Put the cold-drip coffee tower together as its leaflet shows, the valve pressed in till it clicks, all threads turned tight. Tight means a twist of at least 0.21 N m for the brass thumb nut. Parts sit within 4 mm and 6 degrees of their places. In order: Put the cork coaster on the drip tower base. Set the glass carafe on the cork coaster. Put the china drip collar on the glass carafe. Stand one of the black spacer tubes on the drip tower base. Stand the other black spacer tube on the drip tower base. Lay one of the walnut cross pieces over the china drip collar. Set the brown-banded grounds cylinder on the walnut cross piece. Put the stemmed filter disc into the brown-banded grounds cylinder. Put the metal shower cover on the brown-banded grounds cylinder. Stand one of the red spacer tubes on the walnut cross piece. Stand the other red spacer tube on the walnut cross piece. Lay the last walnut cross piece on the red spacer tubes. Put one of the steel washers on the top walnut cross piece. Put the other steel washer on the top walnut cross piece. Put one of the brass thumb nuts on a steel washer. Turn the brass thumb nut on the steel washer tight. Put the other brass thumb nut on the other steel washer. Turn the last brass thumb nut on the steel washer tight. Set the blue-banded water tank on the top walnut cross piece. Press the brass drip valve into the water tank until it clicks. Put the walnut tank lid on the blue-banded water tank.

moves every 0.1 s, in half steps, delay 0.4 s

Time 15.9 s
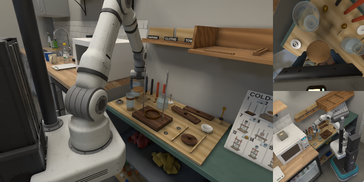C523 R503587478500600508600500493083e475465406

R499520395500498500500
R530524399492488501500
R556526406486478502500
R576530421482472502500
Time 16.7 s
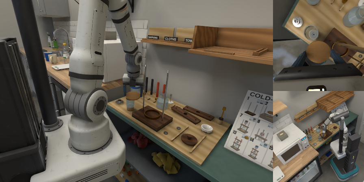C523 R500588440500599514600501495083e471456384

R571554515488518499500
R553540512486518498500
R535532508490512499500
R518520502494506499500
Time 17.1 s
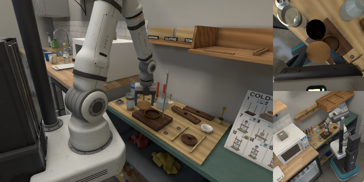C523 R514598434498600509600501506083e482460391

R506508501
hold
hold
hold
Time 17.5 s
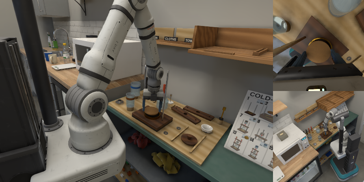C523 R525607436499600501600501496083e493468401

hold
R500500500
hold
hold
R500502500
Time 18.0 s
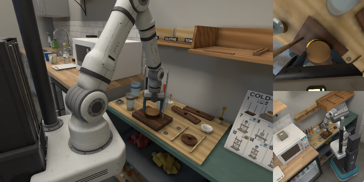C523 R526608436499600500600501494083e494469402

R500504500
R500506498
R500508498
R500508500
R500510500
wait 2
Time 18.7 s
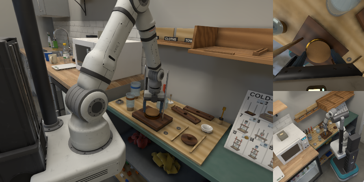C523 R526609436499600500600501494083e494469402

R500500500
hold
hold
R500500500500500500513
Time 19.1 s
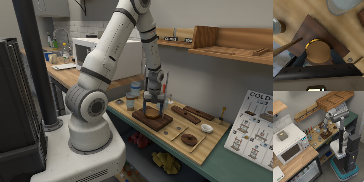C523 R526611436499600500600501495083e495470403

hold
hold
hold
hold
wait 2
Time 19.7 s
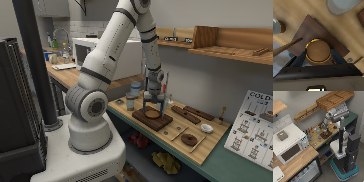C523 R526611436500600500600500494097e495470403

hold
R506476503498506500497
R513454506494512501487
R532446520492522501500
R546456536488528503486
R551462559488528503500
R547462574490522503493
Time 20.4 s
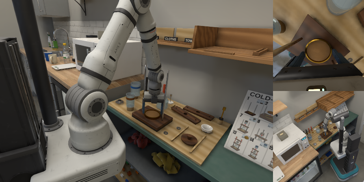C523 R527608437500600499600500492090e494469402

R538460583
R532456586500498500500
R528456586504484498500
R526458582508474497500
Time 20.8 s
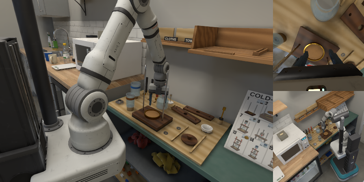C523 R535599445497600491597501475068e496471405

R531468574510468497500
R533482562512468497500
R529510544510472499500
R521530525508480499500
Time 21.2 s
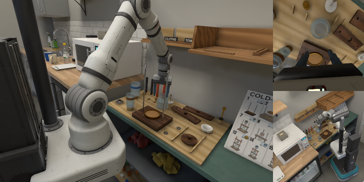C523 R541591463497600491598501478068e496475411

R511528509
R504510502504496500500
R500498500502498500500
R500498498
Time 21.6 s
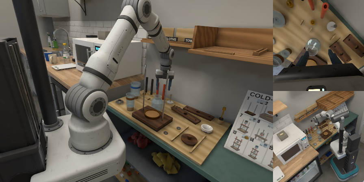C523 R547588473499600498600500497068e498478414

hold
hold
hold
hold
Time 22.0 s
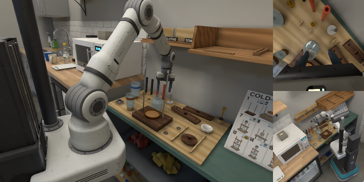C523 R548592475499600500600501502068e500480415

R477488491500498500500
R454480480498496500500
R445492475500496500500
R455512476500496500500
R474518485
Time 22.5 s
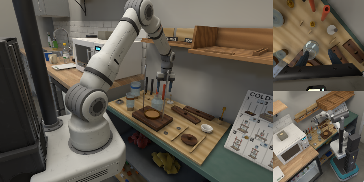C523 R548592475499600500600501502068e500479415

hold
hold
hold
hold
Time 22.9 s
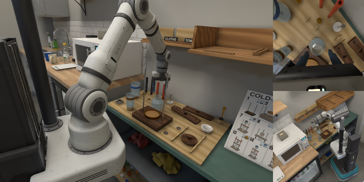C523 R539591470500600500600500504068e495475412

hold
hold
R502514500
R502530500
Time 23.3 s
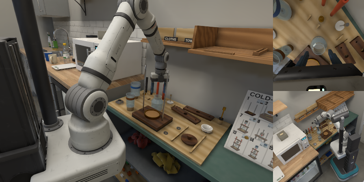C523 R538592469500600500600500505068e494474412

R502540500
R500540500
R500534500
R500526500
R500512500
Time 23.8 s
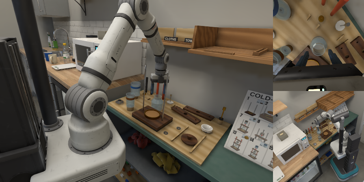C523 R538595470499600499600501505068e496476414

hold
hold
R500500500502500500472
hold
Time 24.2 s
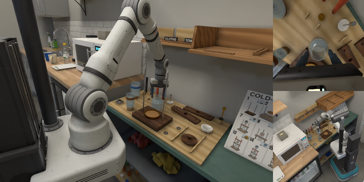C523 R538601470499600499600501505068e497478416

hold
hold
hold
hold
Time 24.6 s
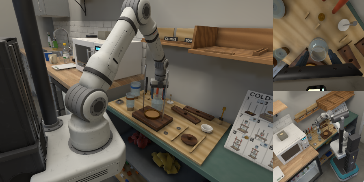C523 R538602470499600500600501505068e497478416

hold
hold
R498478502502506500500
R496454503504512500500
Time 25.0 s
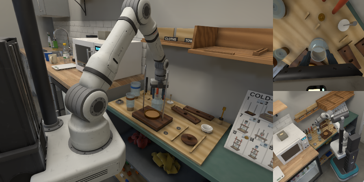C523 R538602470499600500600501505051e497478415

R494424503506524499500
R490412497508532499500
R489406474510534499500
R491414444508530499500
R492438414504520498500
R490466398
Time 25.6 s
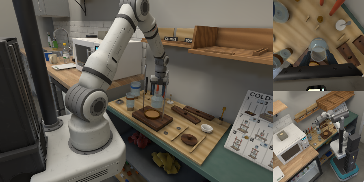C523 R537592470500600503600500493051e493472409

R481498391496492502500
R470520396492482501500
R460540419490476503500
R456552446490474501500
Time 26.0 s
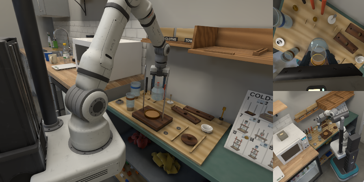C523 R536577458502600508597500476051e485462394

R465554472492480501500
R479546489494488501500
R492526499
hold
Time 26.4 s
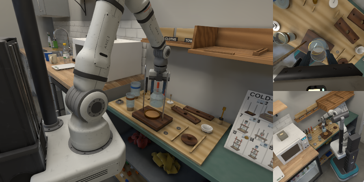C523 R531580441500600505599500485051e482459388

hold
hold
R500498500
hold
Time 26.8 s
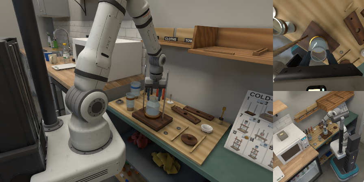C523 R526589437499600500600501495051e484461391

hold
R500500500
R500504498500500498500
R500508498
R498510498
R500508500
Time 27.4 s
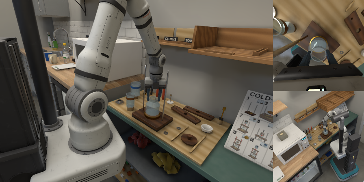C523 R526590437499600500600501495051e484461391

R500508500
R500506500
hold
hold
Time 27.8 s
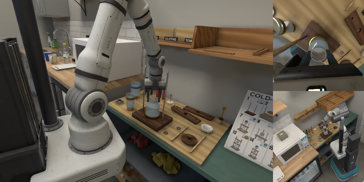C523 R526591437500600500600500495051e484461392

hold
R500500500502500500512
hold
hold
hold
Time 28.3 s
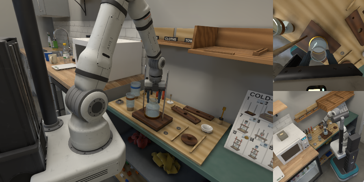C523 R526592437500600500600500495051e485462393

hold
hold
R492474497
R483448492500500500503
R457442469
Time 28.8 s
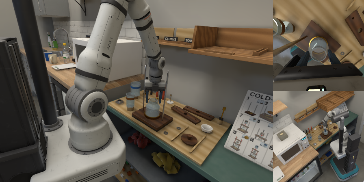C523 R526593437500600501600500495063e485462392

R442460443504502500504
R463484419512508499500
R503502410518512498500
R546516417522514499500
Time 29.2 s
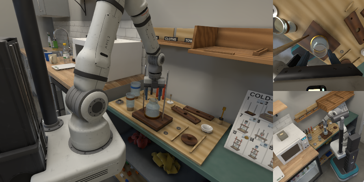C523 R524586436500600501600500495066e482460389

R577524433523516497505
R595526447523518497500
R604528458523518495500
R609528467521518494500
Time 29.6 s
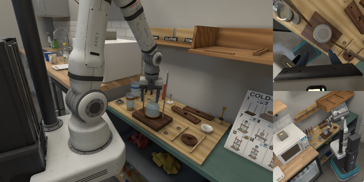C523 R521584418501599513599500488067e472455374

R612528471519516492500
R614528478519516492500
R613530481517516494500
R614530488515516494500
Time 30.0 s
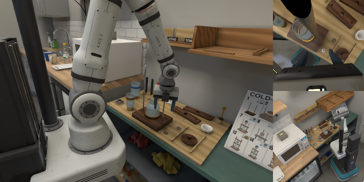C523 R538589410505596526597501477072e482457373

R616532492513516494500
R613532496511514493500
R611536499509512495500
R606538505506508497500
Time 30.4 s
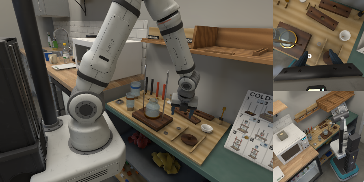C523 R561595405512592537594501467072e499463372

R597540512
R576540517
R552536520
R526522515
